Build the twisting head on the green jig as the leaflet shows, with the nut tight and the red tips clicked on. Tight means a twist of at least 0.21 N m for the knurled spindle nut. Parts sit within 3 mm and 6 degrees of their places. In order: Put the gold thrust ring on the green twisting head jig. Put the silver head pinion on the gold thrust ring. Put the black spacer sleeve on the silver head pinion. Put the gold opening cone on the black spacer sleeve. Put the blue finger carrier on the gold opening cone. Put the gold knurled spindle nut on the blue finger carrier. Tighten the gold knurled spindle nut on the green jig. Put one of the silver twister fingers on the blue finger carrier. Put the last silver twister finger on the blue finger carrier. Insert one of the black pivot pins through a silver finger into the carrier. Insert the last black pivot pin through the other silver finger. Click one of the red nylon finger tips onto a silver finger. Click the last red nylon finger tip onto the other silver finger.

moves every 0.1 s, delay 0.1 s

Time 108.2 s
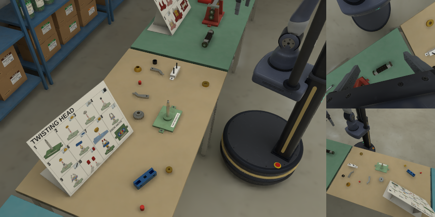C546 R610706640499600501438500421110e684637599

hold
R500497500
R500490500e500491500
R501482501e500482500
R501477501e500478500
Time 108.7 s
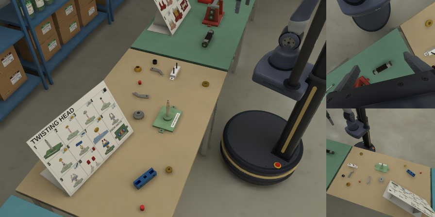C546 R610703639500600501438500421110e684636599

R501477500e500479500
R500480500e500479500
R500487500e499483500
hold
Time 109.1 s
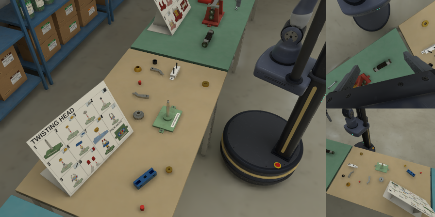C546 R610694640499600501438500421110e684627599

hold
hold
hold
hold
B500502501
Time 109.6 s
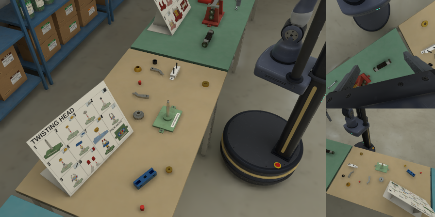C546 R610694639500600501438500421110e684625599

B500507503
R500500500 B500516506
B500525509
B500534512
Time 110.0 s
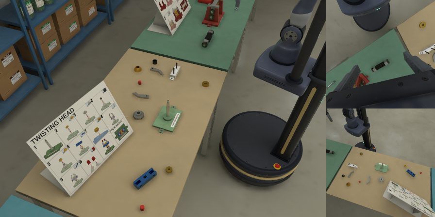C546 R607694635499600501439500421110e682625596

B499541515
B499548518
B499554521
B499560523
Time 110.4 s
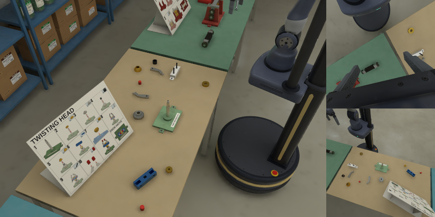C546 R594694616499600501443500418110e671625582

B498564524
B498566525
B499569526
B499571527
